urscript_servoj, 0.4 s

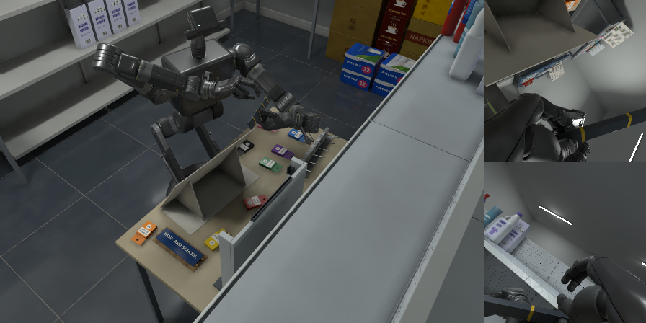R joints 170 38 -145 133 164 33 -28, 448 -34 441, 64 54 -54, 39 38 84, 16, tips 17 47 121, 21 81 126, 4 76 126, -9 33 67, -19 34 61. L joints 70 9 -33 63 142 -88 122, 499 -37 407, -29 -57 77, 47 61 63, 4, tips 18 -37 124, 25 -56 126, 7 -56 125, -10 -43 56, -22 -42 50. Torso joints 232. Base. Camera 1338 -761 1279, -56 42 -71, 61 80 0
servoj([2.9696, 0.6568, -2.5240, 2.3284, 2.8635, 0.5817, -0.4828]) # right
rq_move(211) # right
set_thumb([0.017, 0.047, 0.121]) # right
set_index([0.021, 0.081, 0.126]) # right
set_middle([0.004, 0.076, 0.126]) # right
set_ring([-0.009, 0.033, 0.067]) # right
set_little([-0.019, 0.034, 0.061]) # right
servoj([1.2278, 0.1598, -0.5843, 1.1045, 2.4860, -1.5320, 2.1352]) # left
rq_move(245) # left
set_thumb([0.018, -0.037, 0.124]) # left
set_index([0.025, -0.056, 0.126]) # left
set_middle([0.007, -0.056, 0.125]) # left
set_ring([-0.010, -0.043, 0.056]) # left
set_little([-0.022, -0.042, 0.050]) # left
set_torso([0.232])
set_base([0.000, 0.000, 0.0000])

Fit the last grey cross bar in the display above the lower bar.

servoj([2.9458, 0.6502, -2.5124, 2.3338, 2.8471, 0.5921, -0.6065]) # right
rq_move(213) # right
set_ring([-0.009, 0.032, 0.068]) # right
set_little([-0.019, 0.034, 0.060]) # right
servoj([1.2294, 0.1600, -0.5844, 1.1061, 2.4864, -1.5304, 2.1377]) # left
rq_move(255) # left
set_thumb([0.020, -0.067, 0.110]) # left
set_index([0.020, -0.039, 0.119]) # left
set_middle([0.005, -0.037, 0.114]) # left
set_ring([-0.011, -0.044, 0.055]) # left
set_little([-0.022, -0.042, 0.051]) # left
